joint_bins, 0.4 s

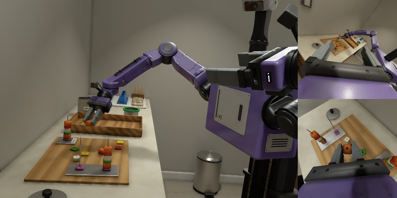R joints 141 44 8 93 28 -38 95, 610 -295 157, 48 59 -65, 78 -63 0, 28. L joints 152 104 64 104 131 91 -57, 401 359 459, 34 -94 -9, -88 -35 33, 94. Torso joints 760. Base. Camera 711 815 481, -30 -94 -19, -95 29 8

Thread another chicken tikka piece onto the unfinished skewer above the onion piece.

87 86 169 75 141 72 144 67 128 128 128 128 128 128 128 255 128 128 128 128
